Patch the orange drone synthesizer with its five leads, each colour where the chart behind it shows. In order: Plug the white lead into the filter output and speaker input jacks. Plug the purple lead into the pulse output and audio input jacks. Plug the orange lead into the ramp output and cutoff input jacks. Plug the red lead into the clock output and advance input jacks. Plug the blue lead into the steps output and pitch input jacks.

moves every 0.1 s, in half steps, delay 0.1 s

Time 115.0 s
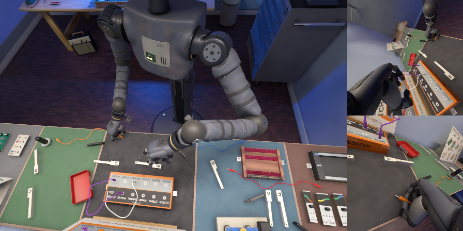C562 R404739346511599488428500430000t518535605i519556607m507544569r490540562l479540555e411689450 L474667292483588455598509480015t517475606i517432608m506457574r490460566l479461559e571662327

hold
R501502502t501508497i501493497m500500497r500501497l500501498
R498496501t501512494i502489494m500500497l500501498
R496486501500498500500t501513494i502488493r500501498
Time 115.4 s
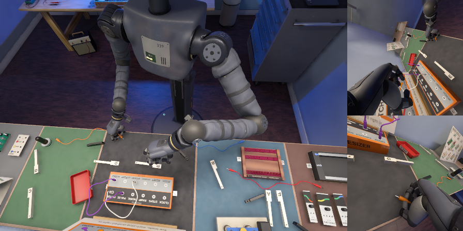C562 R405739346511599489428500430000t518536606i519556607m507544566r490541559l479540553e411689450 L474667292483588455598509480015t517475606i517432608m506457574r490460566l479461559e571662327

R492474499499496498500i503487492m500501498r500501498l500501499
R487464497497494497500t502513493l500501499
R480456498496492498500r499501499
R477450498496490498500t501509496i502490495m500501499r499501499
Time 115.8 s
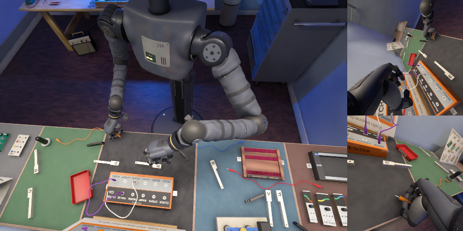C562 R403733346512598488431500428000t518536605i519555607m507545563r490542557l478542551e408688451 L474667292483588455598509480015t517475606i517432608m506457574r490460566l479461559e571662327

R472442497495486497500t501505498i501494497
R466434496493482498500r500501499
R458426496492480496500
R454420494491478495500
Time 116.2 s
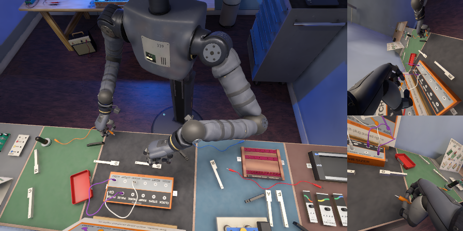C562 R396719345515598485439497421000t518535606i519556608m507545563r490543556l478542551e398684452 L474667292483588455598509480015t517475606i517432608m506457574r490460566l479461559e571662327

R448414493488476494500e408440510
R445410493486472496500
R441408494486470496500t500507497
R440410492485468494500i501493496
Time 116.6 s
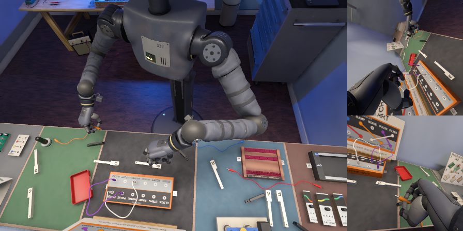C562 R385701344522596480455491411000t518535606i519556608m507545563r490543556l478542551e379672454 L474667292483588455598509480015t517475606i517432608m506457574r490460566l479461559e571662327

R440410492483468495500t501508496i502492496
R440410492483468495500t502509495i502491495e444414510
R441412494483468495500e458428503
R442410493482468497500t501509496e471452496
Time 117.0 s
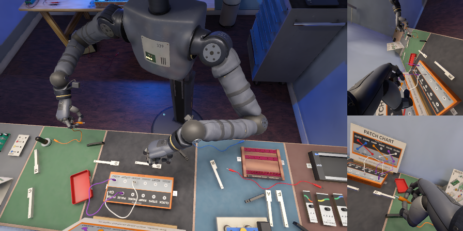C562 R372681342530592475477482404000t518536606i520555608m507545563r490543556l478542551e363653457 L474667292483588455598509480015t517475606i517432608m506457574r490460566l479461559e571662327

R445410493480468498500
R448408493480466501500
R454406494478466502500t501509495
R459404494478468502500
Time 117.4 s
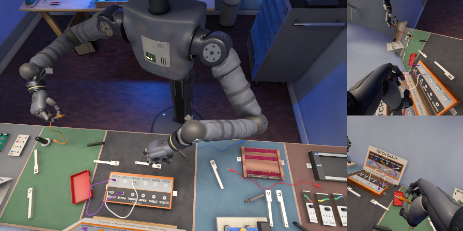C562 R360661340536588470501468405000t518536606i520555608m507545563r490543556l478542551e358646453 L474667292483588455598509480015t517475606i517432608m506457574r490460566l479461559e571662327

R463402496480468504500
R468400495482468507500
R475400495481470508500
R485400494481470508500
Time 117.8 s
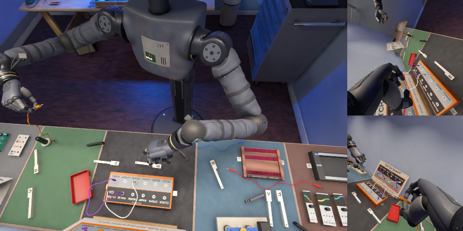C562 R352639339540585466524455414000t518536606i520555608m507545563r490543556l478542551e354645442 L474667292483588455598508480015t517475606i517432608m506457574r490460566l479461559e571662327

R496402495480470511500
R509404495482472512500
R523408494483472514500t501506498i500494497
R535412492484472515500
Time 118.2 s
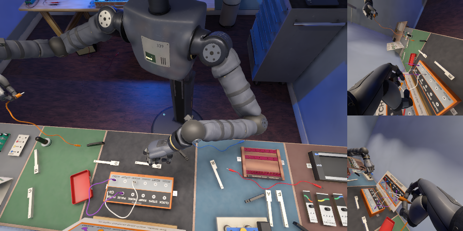C562 R353618338541583463545446429000t518536606i519555608m507545563r490543556l478542551e351639427 L474667292483588455598508480015t517475606i517432608m506457574r490460566l479461559e571662327

R546420491485472517500
R556428490485474517500
R569436490485474517500
R579442490487474519500
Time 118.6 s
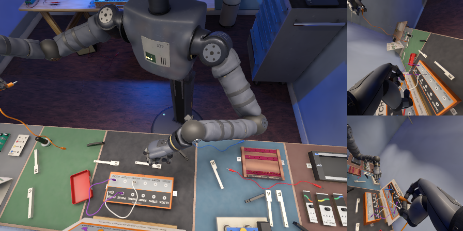C562 R363602336538584462565446446000t518535606i519555608m507545563r490543556l478542551e350632414 L474667292483588455598508480015t517475606i517432608m506457574r490460566l479461559e571662327

R590452487490476519500e507472451
R597460486490476519500
R602468486492476519500
R605474484492478519500
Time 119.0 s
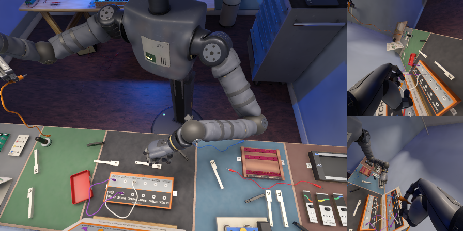C562 R382592333533587462581454464000t518535606i519555608m507545563r490543556l478542551e352626402 L474667292483588455598508480015t517475606i517432608m506457574r490460566l479461559e571662327

R607480483494478518500
R608484484495478519500
R604488485497480518500
R600490486495482517500
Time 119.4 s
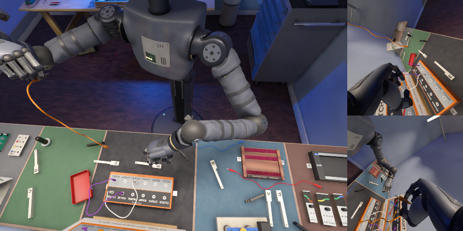C562 R405588330525590464592466480000t518535606i519555608m507545563r490543556l478542551e357620388 L474667292483588455598508480015t517475606i517432608m506457574r490460566l479461559e571662327

R590494487496484514500
R579496490497486513500
R569496490499488511500
R559496491499488508500
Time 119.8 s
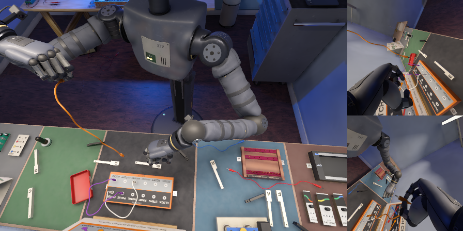C562 R424587327520591464597476492000t518535606i519555608m507545563r490543556l478542551e364615377 L474667292483588455598508480015t517475606i517432608m506457574r490460566l479461559e571662327

R551498492498490507500
R542500494499494506500
R530500496501496504500
R522498498500496503500
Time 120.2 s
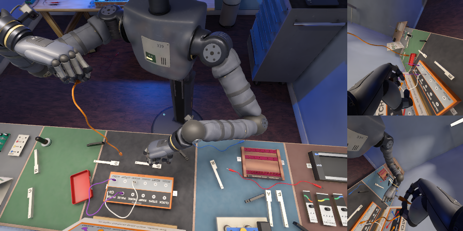C562 R434587325517592465598481498000t518535606i519555608m507545563r490543556l478542551e370611370 L474667292483588455598509480015t517475606i517432608m506457574r490460566l479461559e571662327

R513500500
R506500501
hold
hold
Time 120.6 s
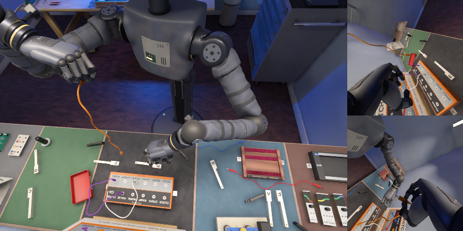C562 R437587325516592466598482499000t518535606i519555608m507545563r490543556l478542551e372610368 L474667292483588455598509480015t517475606i517432608m506457574r490460566l479461559e571662327

hold
R500500500 L498500501
L491502508495506504500
L483502514490514510500
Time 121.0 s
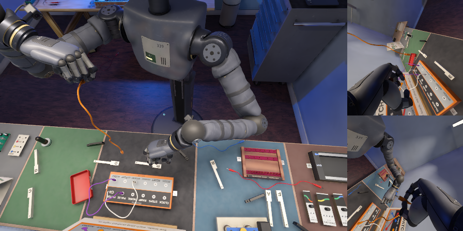C562 R437587325516592465598482499000t518535606i519555608m507545563r490543556l478542551e372610368 L473667292483588455597509479015t517475606i517432608m506457574r490460566l479461559e571662327

L478504520484520515500
L476506522481524518500
L476506522481526518500
L477506519481526521500
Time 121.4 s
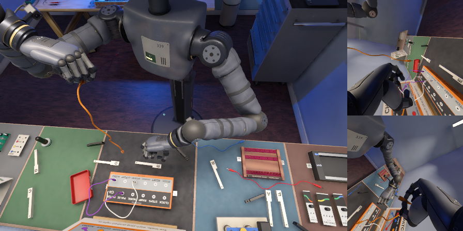C562 R437587325516592465598482499000t518535606i519555608m507545563r490543556l478542551e372610368 L468668296466579449591516463015t517475606i517432608m506457574r490460566l479461559e573664331

L478506518481526521500
L480506516482526519500
L480506516482526519500
L479508515480526519500
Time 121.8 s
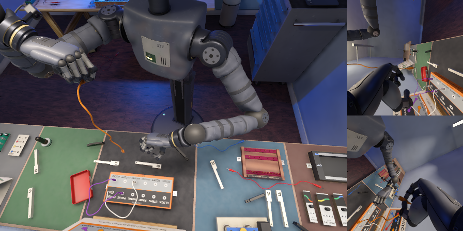C562 R437587325516592465598482499000t518535606i519555608m507545563r490543556l478542551e372610368 L462668300445565448579522443015t517475606i517432608m506457574r490460566l479461559e576666336

L479508515480526519500
L479506515480526519500
L479506515481526521500
L477506516480526519500
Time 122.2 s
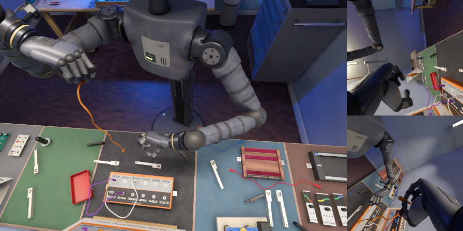C562 R437587325516592465598482499000t518535606i519555608m507545563r490543556l478542551e372610368 L457669303427548452563523426015t517475606i517432608m506457574r490460566l479461559e575669339

L477506516480526519500
L477508516480526519500
L473508514481526518500
L470508514481526518500
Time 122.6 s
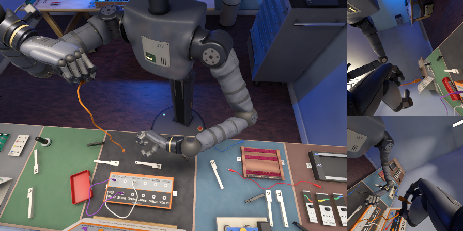C562 R437587325516592465598482499000t518535606i519555608m507545563r490543556l478542551e372610368 L452670307413530462545519413015t517475606i517432608m506457574r490460566l479461559e569675342

L470506511483522517500
L474506509486518514500
L478504505490512510500
L481504502494508505500
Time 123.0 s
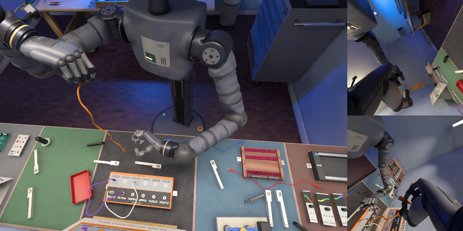C562 R437587325516592465598482499000t518535606i519555608m507545563r490543556l478542551e372610368 L445671310405516473529513405015t517475606i517432608m506457574r490460566l479461559e560680342

L487502500
L492500499
hold
hold
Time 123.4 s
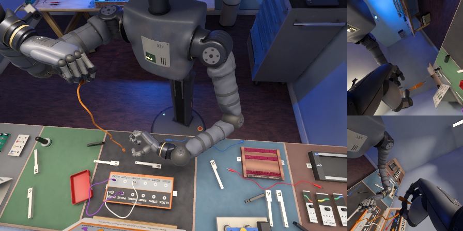C562 R437587325516592465598482499000t518535606i519555608m507545563r490543556l478542551e372610368 L442671310404514475526512404015t517475606i517432608m506457574r490460566l479461559e556681341

L500500500
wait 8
L481518492503500503500
L465532485503500507500
L459530487503500507500
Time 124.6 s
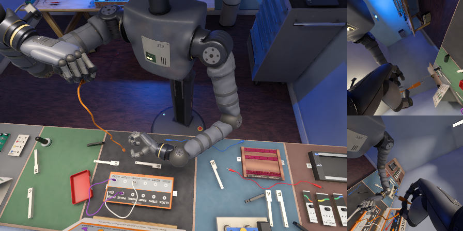C562 R437587325516592465598482499000t518535606i519555608m507545563r490543556l478542551e372610368 L440674309404513476526513404015t517475606i517432608m506457574r490460566l479461559e555682342

L464518491t500496500i500505500
L478510495t500495500
L490504498i500505500
L497500500t500497500i500503500
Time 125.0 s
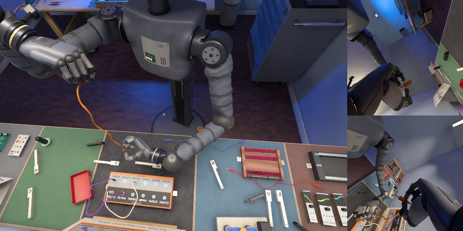C562 R436587325516592465598482499000t518535606i519555608m507545563r490543556l478542551e372610368 L433677307404511476526515405010t517471606i518436608m506457574r490460566l479461559e547684342

hold
hold
Lt500500499i501504498
Lt500499500i500504499
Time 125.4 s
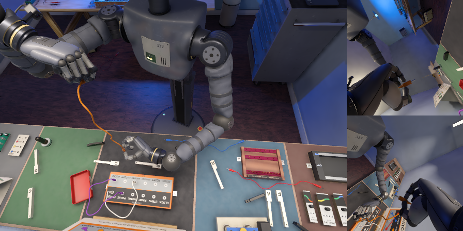C562 R437587325516592465598482499000t518535606i519555608m507545563r490543556l478542551e372610368 L433677307404511476526515405007t517469606i518438608m506457574r490460566l479461559e546684341

Lt500497500i501505500
Lt500496501i500504501
Lt500496500i500505500
Lt500497500i500505500
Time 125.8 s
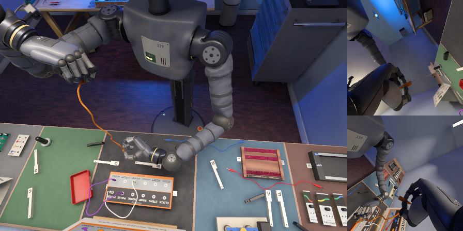C562 R437587325516592465598482499000t518535606i519555608m507545563r490543556l478542551e372610368 L433677307404511476526515405001t517466607i518443608m506457574r490460566l479461559e546684341

Lt500499500i500503500
Lt501499498i501503497
Lt501495496i501506495m500500497r500500497l500500498
Lt501493495i502507494
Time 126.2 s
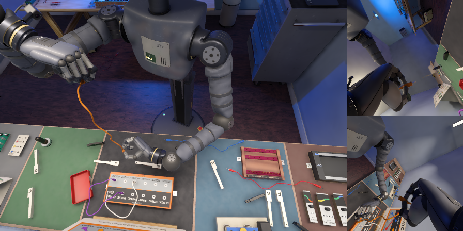C562 R437587325516592465598482499000t518535606i519555608m507545563r490543556l478542551e372610368 L433677307404511476526515405000t518466607i519445608m506457574r490460566l479461559e546684341

Li501507496m500500497r500500497l501500497
Lt500491496i501508496m500500497r500500497
Lm500500497l501499498
Lm500500497r500500497l500500498
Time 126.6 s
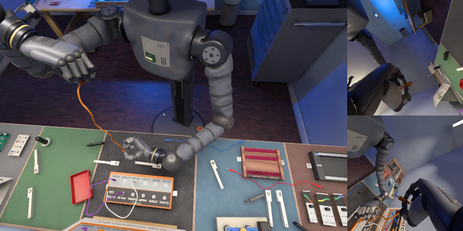C562 R437587325516592465598482499000t518535606i519555608m507545563r490543556l478542551e372610368 L433677307404511476526515405000t518466607i519445608m506457570r490460562l479461556e546684341

hold
Lm500500497r500499497l500500498 B500500505
B500500520
Lm500500497r500499497l500499498 B500500538
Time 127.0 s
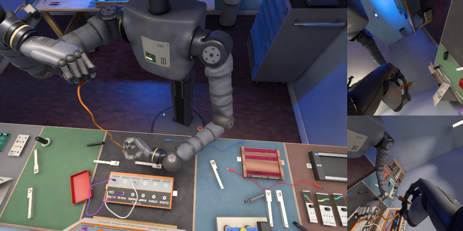C562 R437587324517592466598482500000t518535606i519555608m507545563r490543556l478542551e372610368 L434677306404511475527515405000t517466607i519445608m506457566r490459559l479460554e546684342

R506500498 B500500551
L506500498 B500500552
Lm500499499r500499499l500499499 B500500542
B500500523
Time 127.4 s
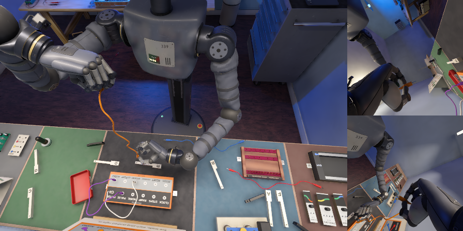C562 R452587318521592469597482514000t518535606i519555608m507545563r490543556l478542551e380610353 L452677299408511461540515410000t517466607i519445608m506457564r490459557l478459552e556684350

R493498503
R490498503
hold
L499500498
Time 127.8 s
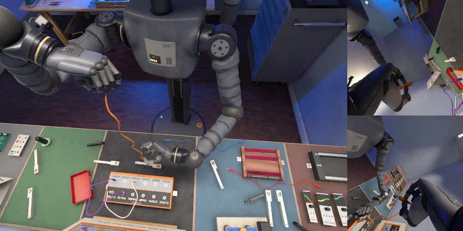C562 R454587318522592469597482516000t518535606i519555608m507545563r490543556l478542551e383610348 L454677299409511459542515411001t517466607i519445608m506456563r490458556l478459551e559684353

hold
R503500500
hold
hold
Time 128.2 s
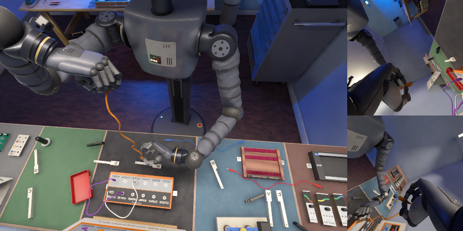C562 R454587317522592469597482516000t518535606i519555608m507545563r490543556l478542551e382610349 L454677299409511459542515411001t517466607i519445608m506456563r490458556l478459551e559684353

hold
hold
R495524494497500500500 L499506496500496497500
R487552487493498501500 L497512493501494494500
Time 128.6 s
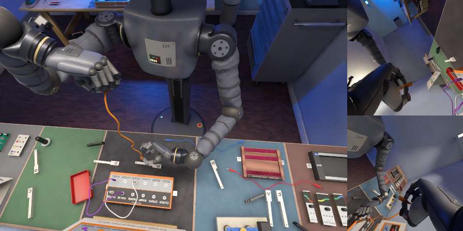C562 R454587317522592469597482516000t518535606i519555608m507545562r490543556l478542551e382610349 L454677299410511459542515411001t517466607i519445608m506456563r490458556l478459551e559684353

R478576479489496499500 L492518491502490490500
R473590476485496497500 L491520489503488487500
R471596474483496498500 L494520489503486487500
R473596476482496500500 L495516491501486489500
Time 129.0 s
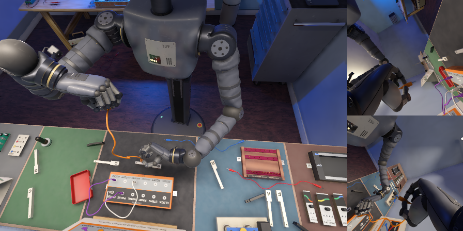C562 R449604312524589461596483520000t518535606i519555608m507545562r490543556l478542551e378623353 L452682296414519452550513414001t517466607i519445608m506456563r490458556l478459551e559684353

R474596475479496499500 L497516493503488487500
R474598475479494499500 L495516491503488487500
R471598474479494499500 L494516489503486487500
R471598474479496499500 L494514492503486487500
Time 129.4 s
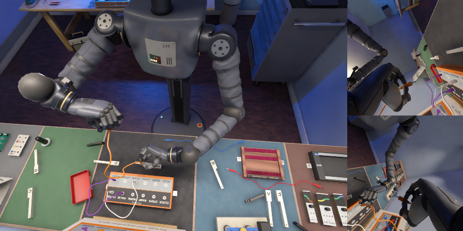C562 R444625306526582449595486526000t518535606i519555608m507545562r490543556l478542551e373641363 L452686294421527445559509420001t517466607i519445608m506456563r490458556l478459551e560683352

R473598476476496499500 L495514494501488486500
R473598476476494499500 L495514494500488487500
R474598475479494499500 L494514492501486489500
R473598473479496499500 L492514491503486487500
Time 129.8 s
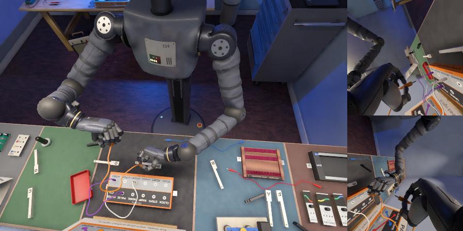C562 R437646300529572437594490532000t518535606i519555608m507545562r490543556l478542551e372655375 L451689292430535438567504426001t517466607i519445608m506456563r490458556l478459551e561682351

R473598473477496500500 L494516489503488487500
R471598474479494499500 L495518491501488489500e497498493
R473598476479494499500 L495520494503486487500
R475600476479496499500 L495518494503486487500
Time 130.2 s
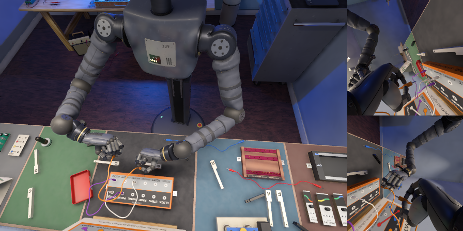C562 R431667294533561427593494537000t518535606i519555608m507545562r490543556l478542551e374666386 L450693289440541432575498433001t517466607i519445608m506456563r490458556l478459551e559682349

R477600475482496500500 L495522494503488487500
R477598478483496498500 L496524495501488489500
R482586481484496500500 L497526497501490492500
R487574487488498502500 L499528498501494494500
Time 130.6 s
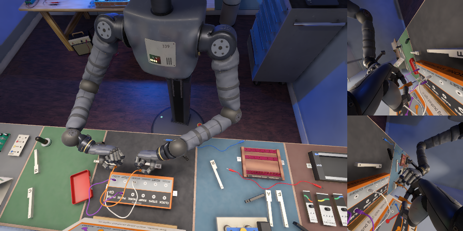C562 R427688289536550421592498540000t518535606i519555608m507545562r490543556l478542551e379673391 L449698288450547427580493440001t517466607i519445608m506456563r490458556l478459551e556683350

R491552492t502507497i501493496 L499522498500496497500
R496532495 L500516500
R499516498
R500508500 L500506500
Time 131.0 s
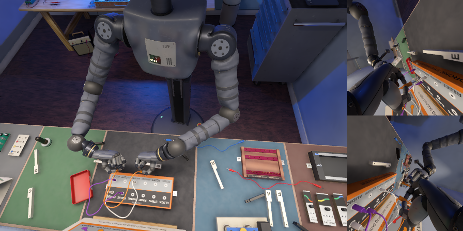C562 R425698287536547419591500541000t519535607i519555608m507545562r490543556l478542551e383676392 L449703288453548426581491443001t517466607i519445608m506456563r490458556l478459551e555684351

R500504500 L500502500
hold
hold
hold
L502518499501496502500
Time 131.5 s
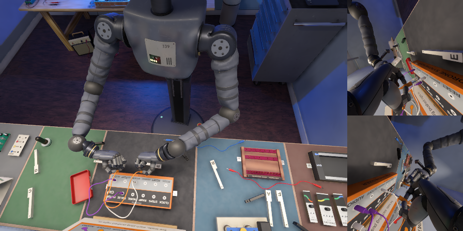C562 R425699287536547419591500541000t519535607i519555608m507545562r490543556l478542551e384677392 L449703288453548426581491442001t517466607i519445608m506456563r490458556l478459551e555684351

L501536494501492502500
L500552487503488503500
L500558477502482506500
L497546461502480506500
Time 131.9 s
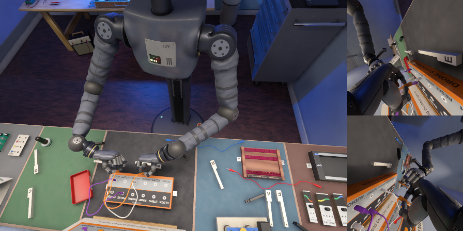C562 R425699287536547419591500541000t519535607i519555608m507545562r490543556l478542551e384677392 L449710286456549424584493447001t517466607i519445608m506456563r490458556l478459551e553686354

L494526445502480506500
L491510435502480506500
L491504432502482506500e455496483
L494498438503490503500e466490474
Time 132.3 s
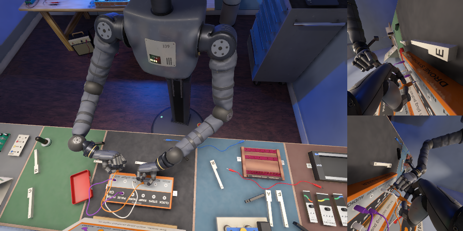C562 R425699287536547419591500541000t519535607i519555608m507545562r490543556l478542551e384677392 L448717275466548419592498460001t517466607i519445608m506456563r490458556l478459551e546687353

L495498450501496502500e478484466
L497498464e487486472
L498500478e493490482
L500500487
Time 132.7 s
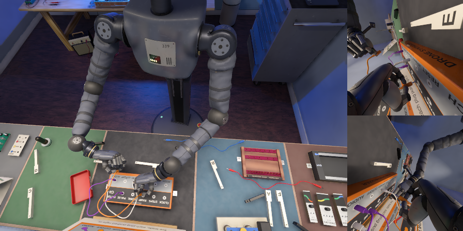C562 R425699287536547419591500541000t519535607i519555608m507545562r490543556l478542551e384676392 L447717264469549418593500464001t517466607i519445608m506456563r490458556l478459551e541684347

hold
hold
L500500500
hold
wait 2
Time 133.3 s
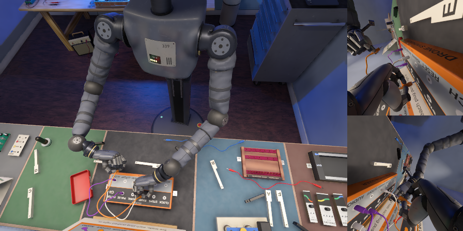C562 R425699287536547419591500541000t519535607i519555608m507545562r490543556l478542551e384677392 L447717262469549418593500464001t517466607i519445608m506456563r490458556l478459551e540683346

L500504500
Rt500507497 L502508499
L502510499
L500508500
L501506507
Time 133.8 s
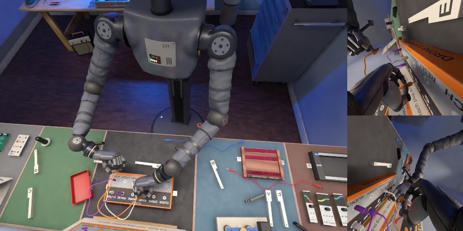C562 R425699287536547419591500541000t519535607i519555608m507545562r490543556l478542551e384677392 L447718262469549418593500464001t517466607i519445608m506456563r490458556l478459551e540683345

L504504512
L506504511
hold
hold
